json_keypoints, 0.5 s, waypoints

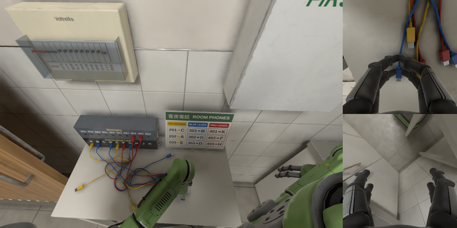R 242 -562 980, 0 0 -100, 77 64 0, 126, tips 18 -74 147, 18 74 147, -18 74 147, -18 -74 147. L 309 -71 856, 0 0 -100, 97 -23 0, 0, tips 19 3 147, 18 -6 148, -18 -14 146, -18 10 146. Base. Camera 110 -11 1650, 66 -7 -75, -11 -99 0
{"right": {"points": [241.6, -561.9, 1100.4, 185.9, -608.5, 980.1, 298.1, -514.9, 980.7], "thumb": [18.4, -73.8, 146.7], "index": [18.4, 73.7, 146.7], "middle": [-18.4, 73.7, 146.7], "ring": [-18.4, -73.7, 146.7]}, "left": {"points": [308.8, -71.3, 976.1, 318.3, -73.2, 856.1, 298.9, -68.5, 856.1], "thumb": [18.6, 3.0, 146.6], "index": [18.4, -5.9, 147.9], "middle": [-18.4, -14.2, 146.2], "ring": [-18.4, 10.5, 146.3]}, "base": [0.0, 0.0, 0.000]}

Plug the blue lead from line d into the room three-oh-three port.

{"right": {"points": [241.6, -562.1, 1100.3, 185.9, -608.7, 980.1, 298.1, -515.1, 980.6]}, "left": {"points": [309.9, -66.1, 996.6, 319.5, -68.1, 876.6, 300.0, -63.4, 876.6], "thumb": [18.5, -27.9, 124.4], "index": [18.4, 38.7, 111.3], "middle": [-18.4, 29.0, 116.7], "ring": [-18.4, -31.9, 116.1]}, "base": [-0.1, 0.0, 0.000]}
